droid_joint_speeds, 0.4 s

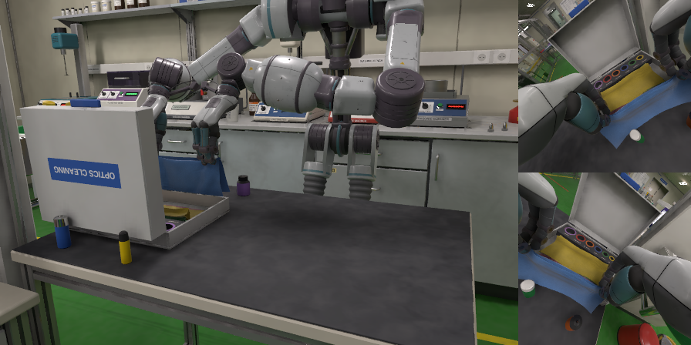R joints 13 59 -11 121 38 -68 35, 567 -391 142, 1 0 -100, 100 -1 1, 0, tips 22 53 151, 30 72 154, 6 67 152. L joints 65 10 -79 105 19 -98 81, 566 -202 141, 0 0 -100, -100 1 0, 0, tips 22 -52 151, 29 -70 154, 6 -68 152. Torso joints 551. Base. Camera 1510 387 377, -88 -41 -25, -42 91 -3

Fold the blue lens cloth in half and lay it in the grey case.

[0.00, 0.00, 0.00, 0.00, 0.00, 0.00, 0.00, 1.00, 0.000, 0.000, 0.000, 0.000, 0.000, 0.000, 0.000, 0.000, 0.000, 0.00, 0.00, 0.00, -0.01, 0.00, 0.01, 0.00, 1.00, 0.000, 0.000, 0.000, 0.000, 0.000, 0.000, 0.000, 0.000, 0.000, 0.000, 0.000, 0.000, 0.000]
